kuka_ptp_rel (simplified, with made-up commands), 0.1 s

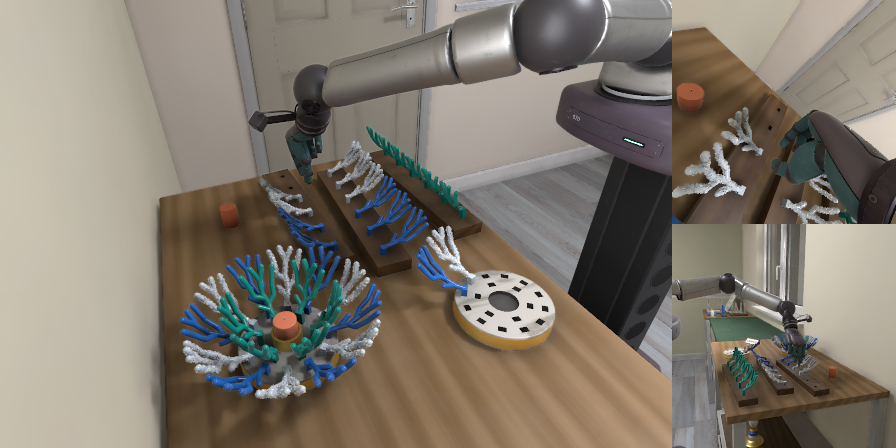R joints -18 81 -69 71 41 49 54, 621 -254 87, -6 0 -100, 6 -100 0, 11, tips 15 28 125, 15 65 125, 6 44 74, -10 40 66, -21 39 59. Torso joints 729. Base. Camera 810 531 508, -25 -78 -57, -94 34 -6

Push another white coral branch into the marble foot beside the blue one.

GRIP(11.4)
